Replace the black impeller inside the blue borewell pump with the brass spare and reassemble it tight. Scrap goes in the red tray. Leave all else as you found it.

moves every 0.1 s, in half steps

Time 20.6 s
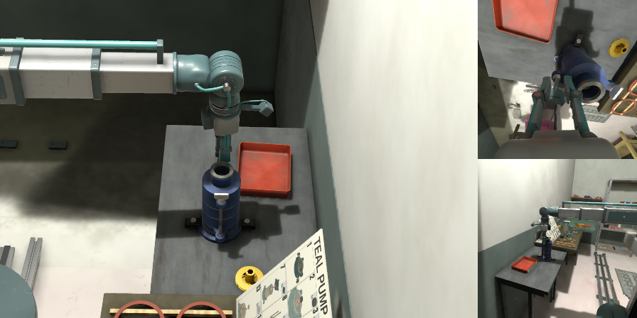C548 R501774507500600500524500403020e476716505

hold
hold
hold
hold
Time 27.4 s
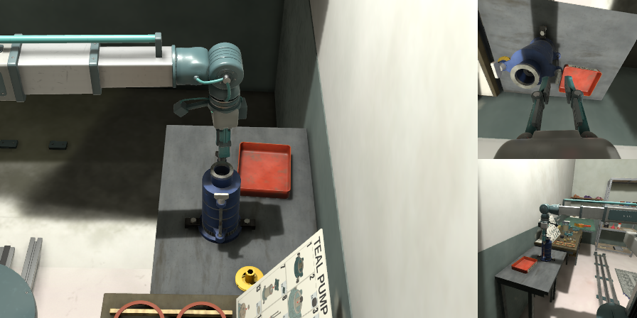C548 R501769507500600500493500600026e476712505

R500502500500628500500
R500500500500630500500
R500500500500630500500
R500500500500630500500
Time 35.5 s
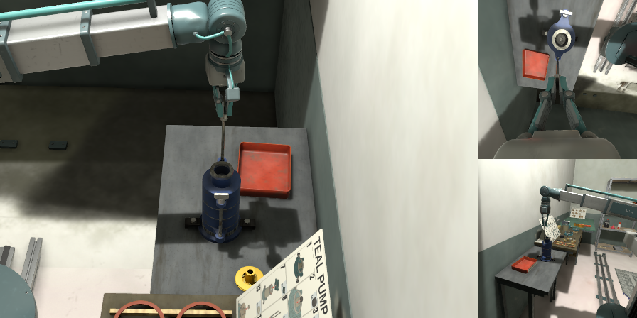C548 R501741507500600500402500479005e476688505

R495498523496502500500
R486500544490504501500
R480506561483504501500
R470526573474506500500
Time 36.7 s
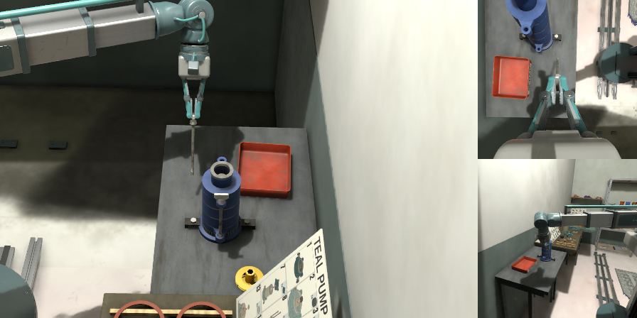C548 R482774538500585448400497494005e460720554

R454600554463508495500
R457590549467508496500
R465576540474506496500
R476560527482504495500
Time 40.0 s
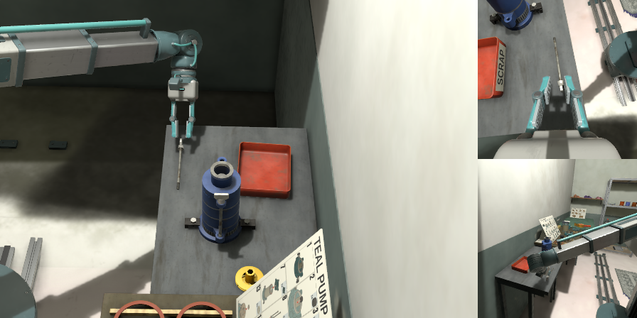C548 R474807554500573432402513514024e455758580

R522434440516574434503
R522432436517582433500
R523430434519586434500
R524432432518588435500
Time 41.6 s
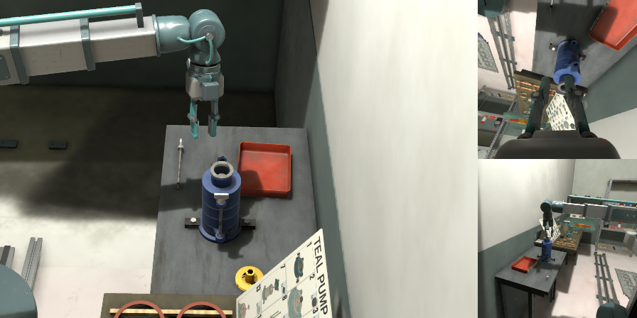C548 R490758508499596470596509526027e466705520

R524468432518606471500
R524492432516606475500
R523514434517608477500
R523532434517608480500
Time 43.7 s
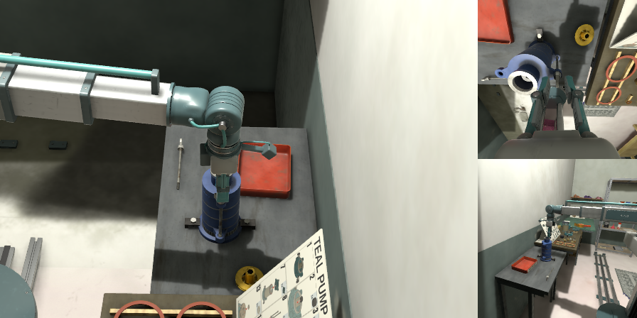C548 R501772477500600500507500400027e476715479

R500518500
hold
hold
R500500500500500500473
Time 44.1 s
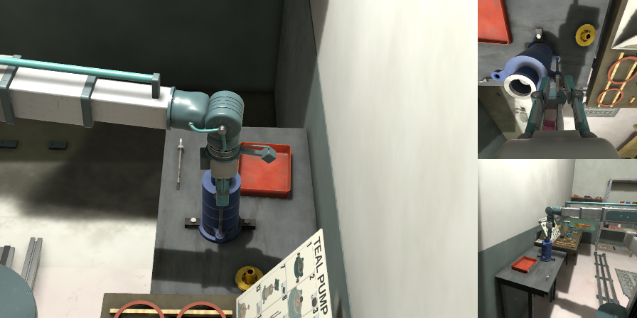C548 R501775477500600500507500400027e476717479

hold
hold
hold
hold
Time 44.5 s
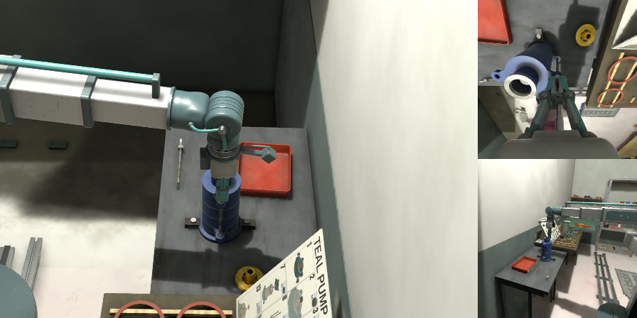C548 R501775477500600500507500400005e476717479

hold
hold
hold
R500500500500496500500
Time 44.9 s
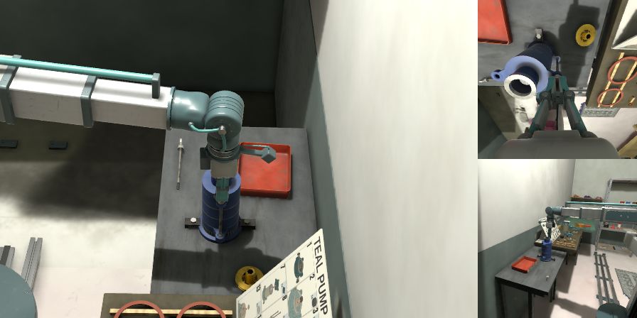C548 R501775477500600500508500400005e476717479

R500500500500472500500
R500500500500442500500
R500500500500410500500
R498500499500390500500
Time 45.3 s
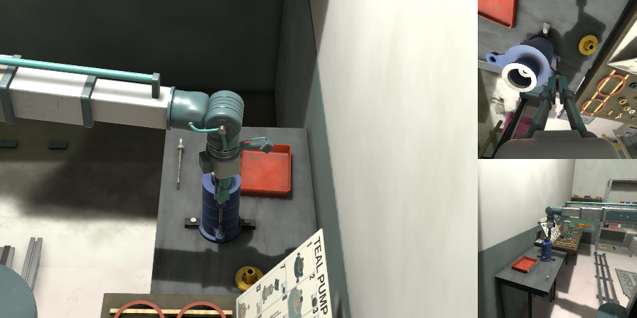C548 R501775477500600500544500410005e476717479

R498500499500378500500
R498500499500374500500
R500500500500372500500
R501500498500372500500
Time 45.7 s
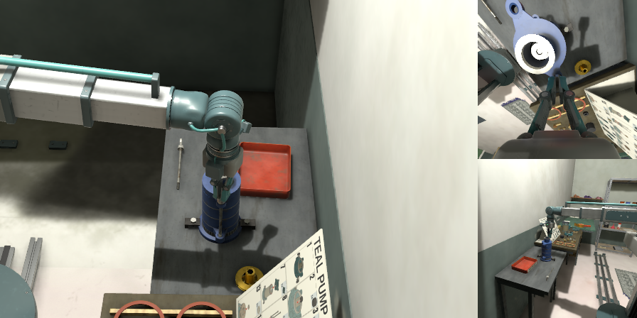C548 R501775477500600500594500466005e476717479

R501500498500372500500
R501500498500374500500
R501500498500374500500
R501500498500372500500
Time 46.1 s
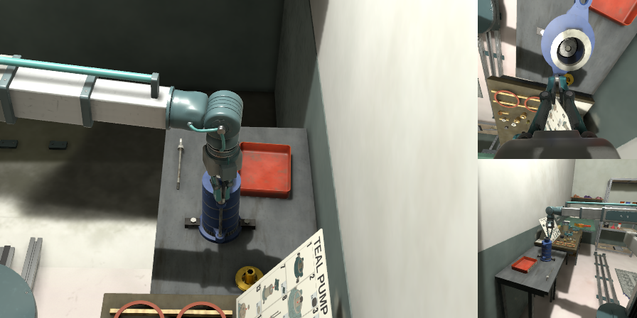C548 R501775477500600500591500542005e476717479

R501500498500372500500
R501500498500372500500
R503500499500372500500
R503500499500372500500
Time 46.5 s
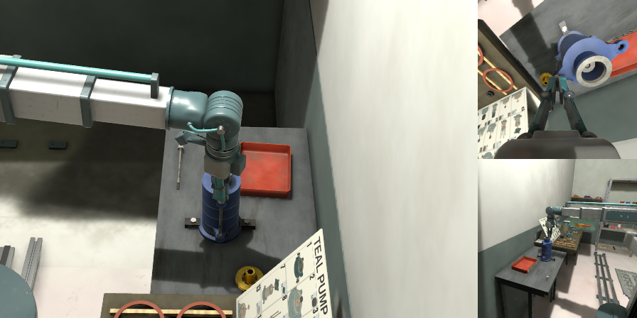C548 R500774477500600500535500594005e476717479

R503500499500372500500
R503500499500374500500
R503500499500374500500
R503500499500372500500
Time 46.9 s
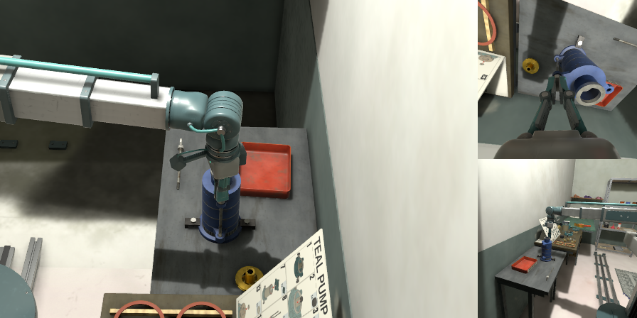C548 R500774477500600500469500595005e476716479

R503500499500372500500
R503500499500372500500
R502500501500372500500
R502500501500372500500
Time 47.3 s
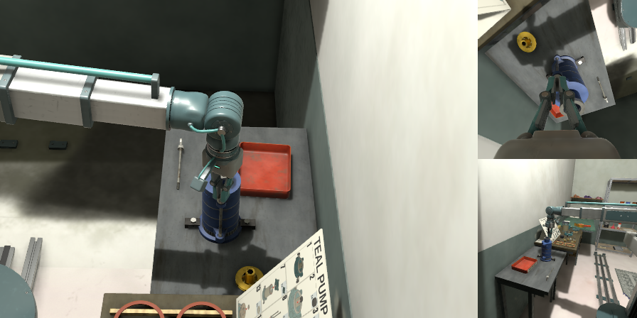C548 R501774477500600500407500536005e476716479

R502500501500372500500
R502500501500374500500
R502500501501374498500
R502500501501372498500
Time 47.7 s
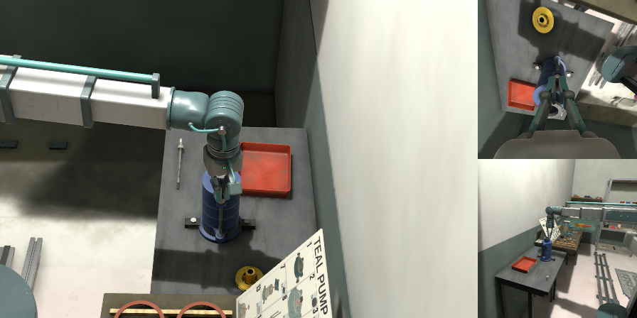C548 R501774477500600500408500460005e476716479

R502500501500372500500
R499500502500374500500
R499500502500388500500
R500500500500406500500
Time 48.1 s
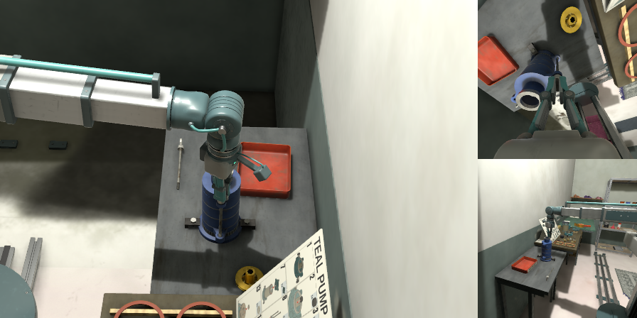C548 R501774477500600500458500409005e476716479

R500500500500440500500
hold
hold
hold
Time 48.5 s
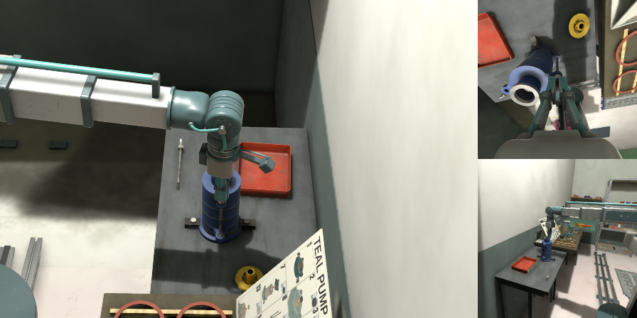C548 R501774477500600500476500403005e476716479

hold
R500500500500500500520
hold
hold
hold
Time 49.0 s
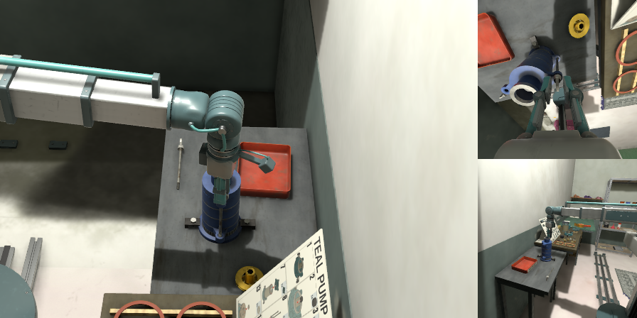C548 R501774477500600500476500403026e476716479

hold
hold
R500494500500504500500
R500486500500512500500
R500478500500524500500
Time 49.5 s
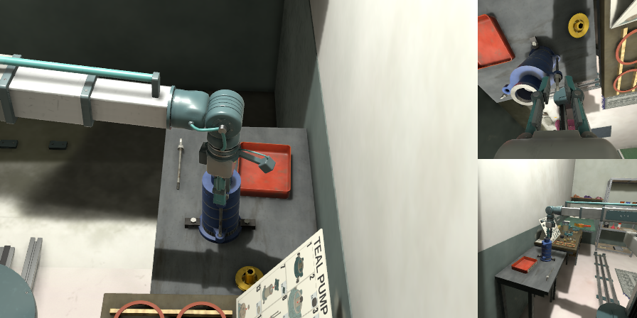C548 R501773477500600500474500403026e476716479

R500474500500534500500
R500478500500558500500
R500488500500588500500
R500496500500612500500
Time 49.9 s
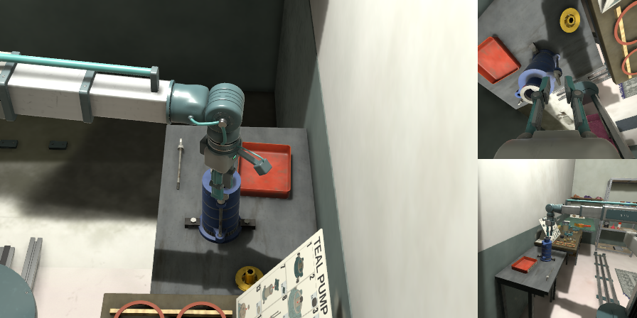C548 R501770477500600500444500417026e476712479

R500500500500624500500
R500500500500628500500
R500500500500630500500
R500500500500630500500
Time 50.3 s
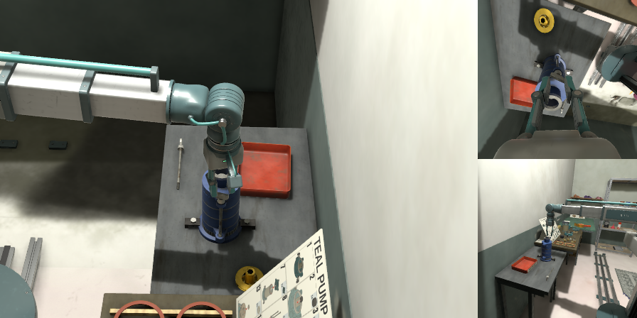C548 R501770477500600500402500480026e476712479

R500500500500628500500
R500500500500628500500
R500500500500628500500
R500500500500630500500
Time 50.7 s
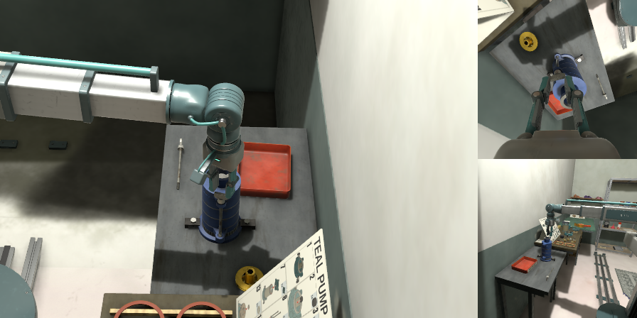C548 R501770477500600500416500555026e476712479

R500500500500630500500
R500500500500630500500
R500500500500628500500
R500500500500628500500
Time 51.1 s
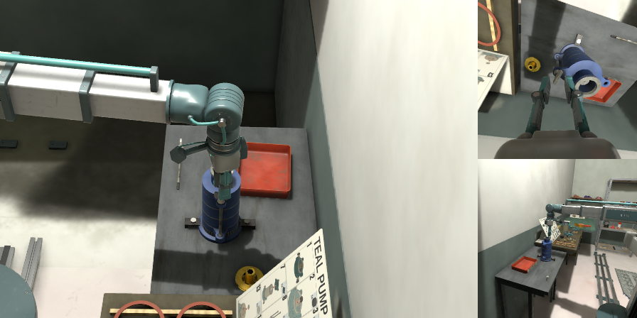C548 R501770477500600500481500598026e476712479

R500500500500628500500
R500500500500630500500
R500500500500630500500
R500500500500630500500
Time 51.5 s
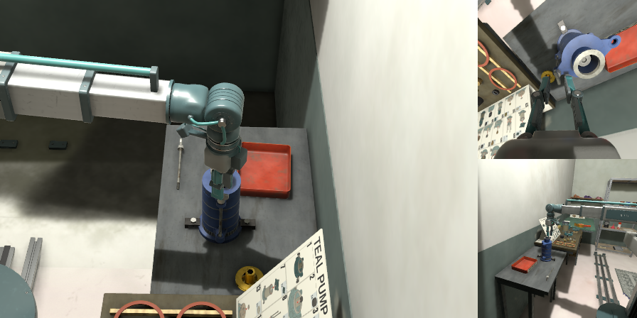C548 R501770477500600500556500583026e476712479

R500500500500628500500
R500500500500628500500
R500500500500628500500
R500500500500630500500
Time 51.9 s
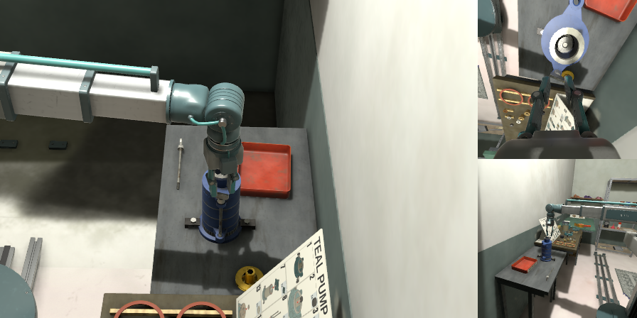C548 R501770477500600500596500528026e476712479

R500500500500630500500
R500500500500630500500
R500500500500628500500
R500500500500628500500
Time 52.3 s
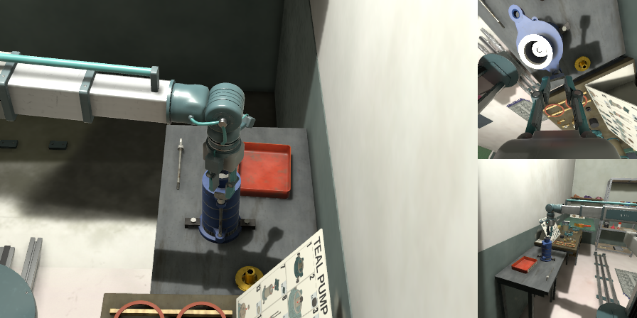C548 R501770477500600500582500443026e476712479

R500500500500628500500
R500504500500614500500
R500514500500588500500
R500522500500560500500
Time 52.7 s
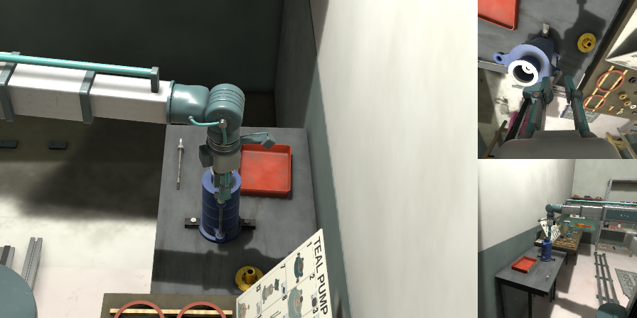C548 R501770477500600500532500405026e476713479

R500526500500540500500
R500522500500524500500
R500512500500512500500
hold
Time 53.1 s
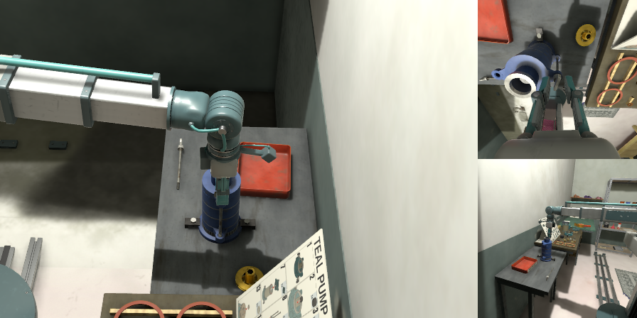C548 R501774477500600500508500400026e476716479

hold
R500500500500500500474
hold
hold
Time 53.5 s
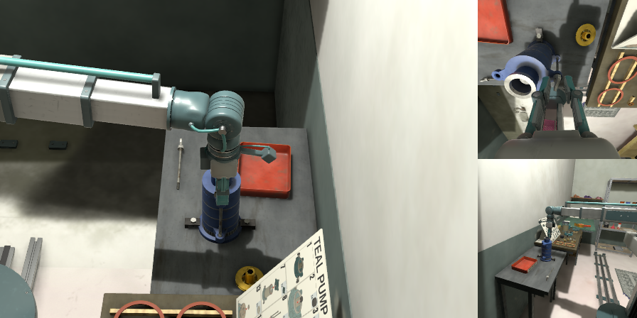C548 R501774477500600500507500400022e476716479

hold
hold
R500500500
hold
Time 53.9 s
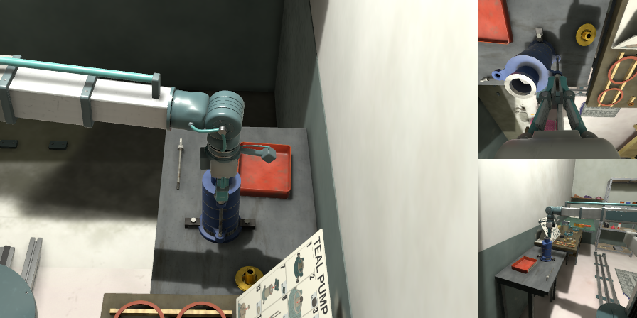C548 R501774477500600500508500400005e476716479

hold
R500500500500486500500
R500500500500458500500
R500500500500426500500
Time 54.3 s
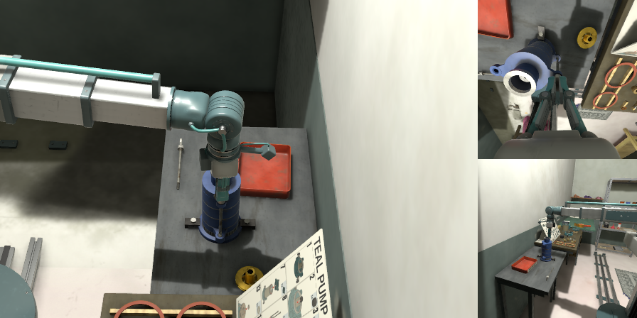C548 R501774477500600500522500402005e476716479

R500500500500398500500
R500500500500382500500
R500500500500376500500
R500500500500374500500
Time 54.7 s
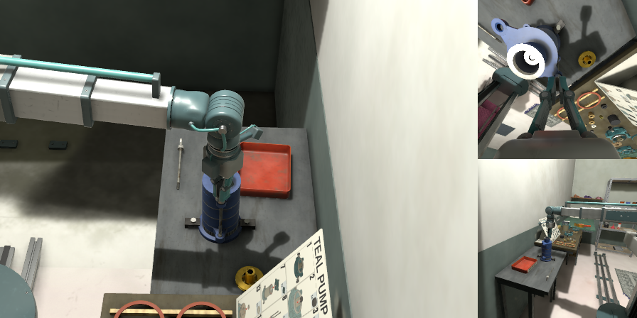C548 R501774477499600500580500440005e476716479

R501500498500372500500
R501500498500372500500
R501500498500372500500
R501500498500372500500
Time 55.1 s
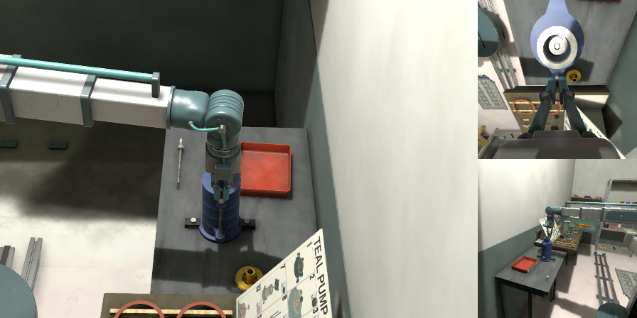C548 R501774477500600499599500514005e476716479

R501500498500372500500
R501500498500374500500
R501500498500374500500
R501500498500372500500
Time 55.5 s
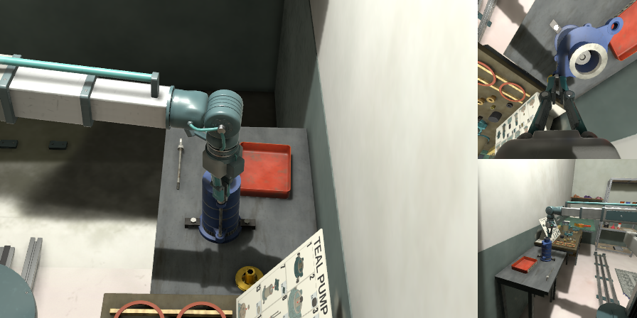C548 R501774477500600499561500579005e476716480

R501500498500372500500
R503500499500372500500
R503500499500372500500
R503500499500372500500
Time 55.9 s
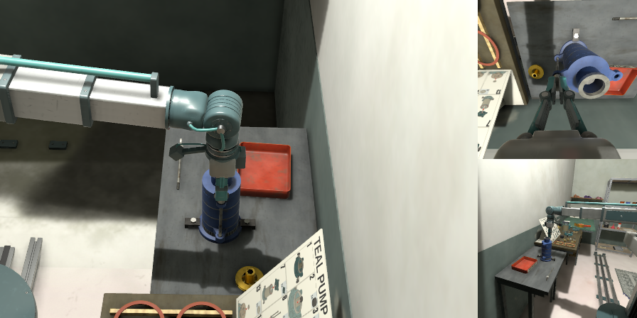C548 R501774477500600500497500600005e476716479

R503500499500374500500
R503500499500374500500
R503500499500372500500
R502498501500372500500
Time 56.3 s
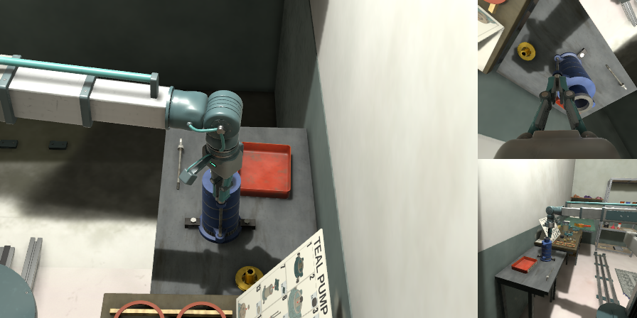C548 R501774477500600500428500569005e476716479

R502498501500372500500
R502498501500372500500
R502496501500372500500
R502496501500372500500
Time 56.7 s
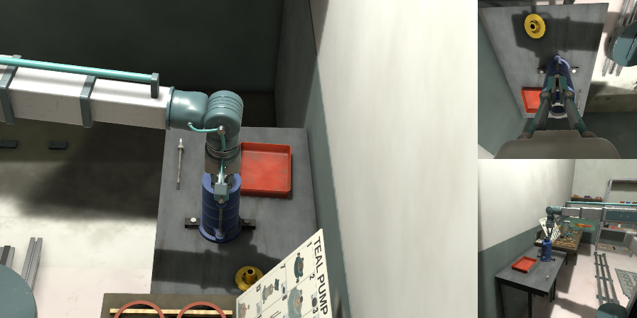C548 R501774477500600500401500488005e476716479

R502494501500372500500
R502494501500374500500
R500492500500374500500
R500492500500380500500
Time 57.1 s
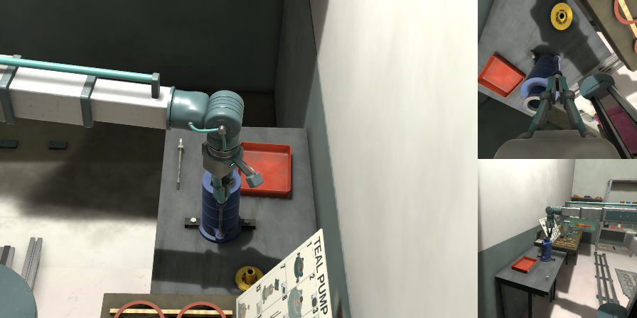C548 R501774477500600500437500422005e476716479

R500492500500394500500
R500490500500422500500
hold
R500490500500484500500
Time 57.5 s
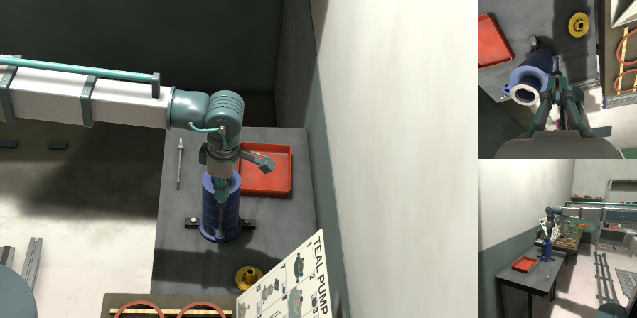C548 R501774477500600500475500403005e476716479

hold
hold
hold
R500490500500500500520
hold
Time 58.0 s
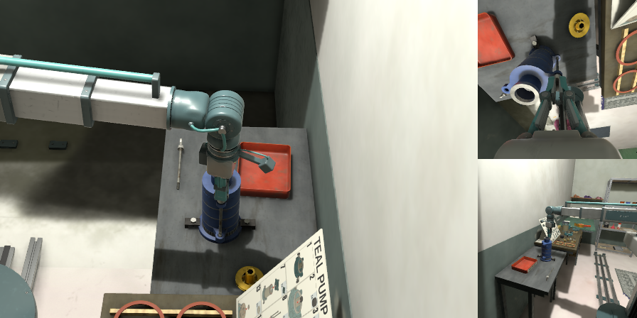C548 R501774477500600500476500403005e476716479

hold
hold
R500504500
hold
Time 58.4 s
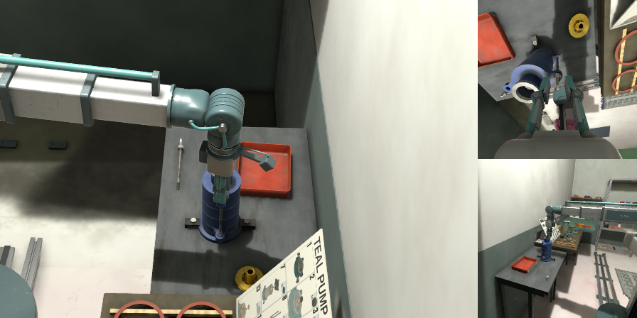C548 R501773477500600500476500403026e476715479

R500498500500504500500
R500490500500512500500
R500484500500524500500
R500480500500536500500
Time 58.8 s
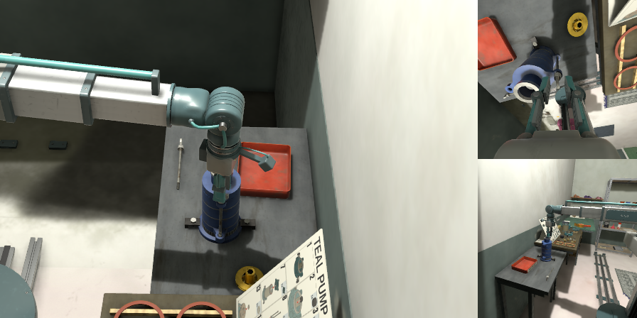C548 R501771477500600500470500405026e476714479

R500482500500558500500
R500490500500588500500
R500496500500612500500
R500500500500624500500
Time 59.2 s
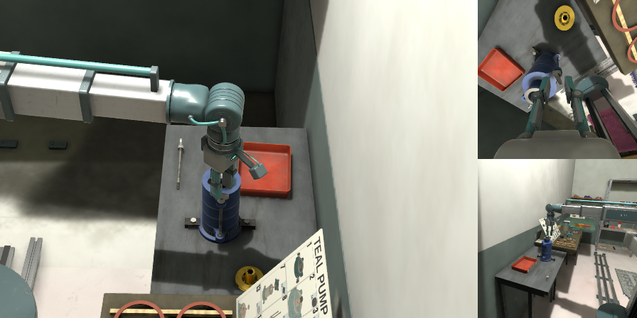C548 R501769477500600500430500429026e476712479

R500500500500628500500
R500500500500628500500
R500500500500628500500
R500502500500628500500
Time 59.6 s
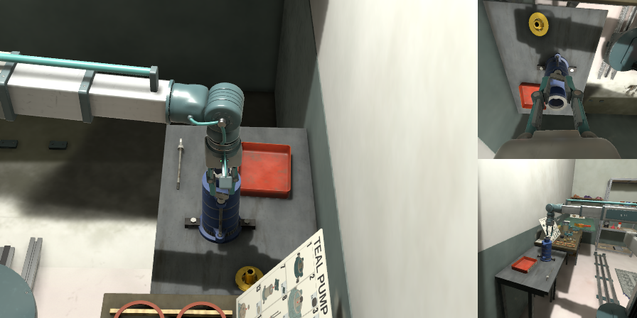C548 R501769477500600500400500499026e476712479

R500502500500630500500
R500502500500630500500
R500500500500630500500
R500500500500628500500
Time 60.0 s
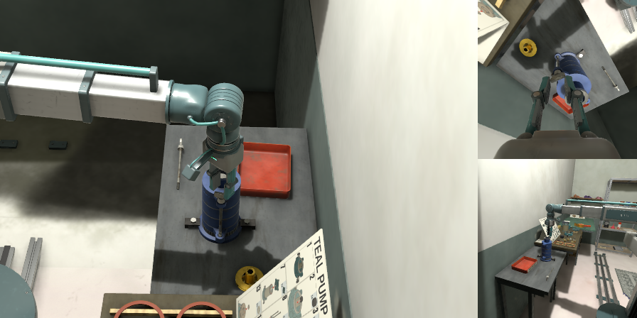C548 R501770477500600500422500563026e476712479

R500500500500628500500
R500500500500628500500
R500500500500630500500
R500502500500630500500
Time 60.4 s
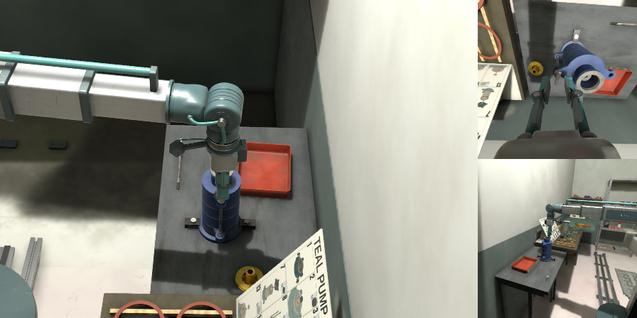C548 R501770477500600500490500599026e476712479

R500502500500630500500
R500502500500628500500
R500500500500628500500
R500500500500628500500
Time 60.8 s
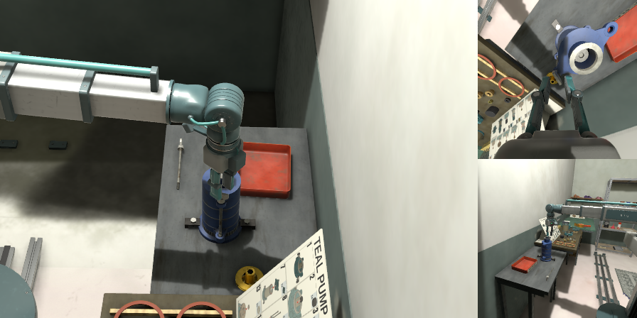C548 R501770477500600499571500570026e476713479

R500500500500630500500
R500500500500630500500
R500500500500630500500
R500502500501628498500
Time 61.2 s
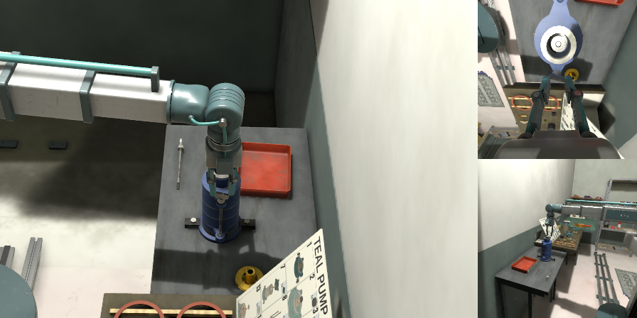C548 R501770477500600499600500499026e476713479

R500502500501628498500
R500502500500630500500
R500500500500630500500
R500500500500630500500
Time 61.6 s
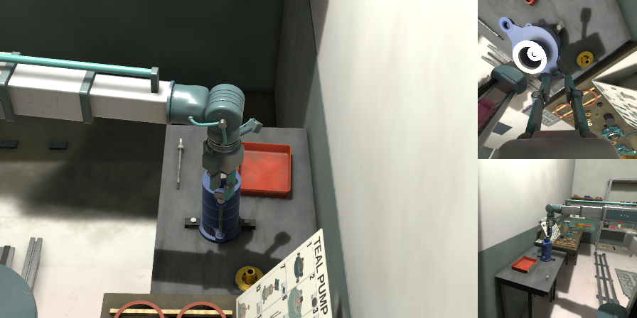C548 R501770477500600500569500428026e476713479

R500504500500614500500
R500510500500588500500
R500518500500560500500
R500520500500540500500
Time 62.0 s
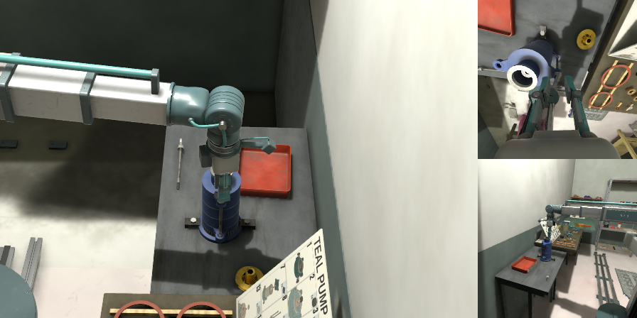C548 R501772477500600500518500402026e476714479

R500518500500524500500
hold
hold
hold
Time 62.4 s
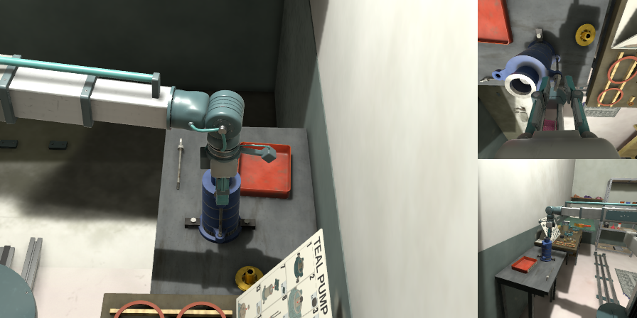C548 R501774477500600500507500400026e476716479

R500500500500500500474
hold
hold
hold
hold
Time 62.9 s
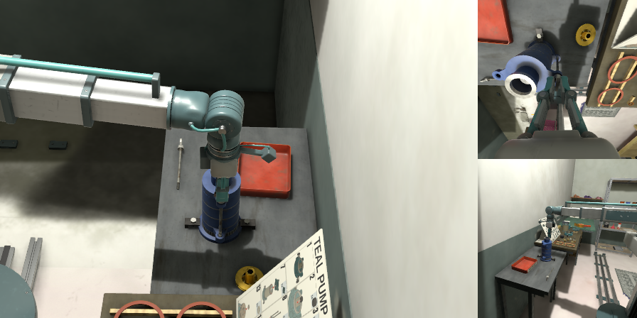C548 R501774477500600500507500400005e476716479

hold
hold
hold
R500500500500486500500
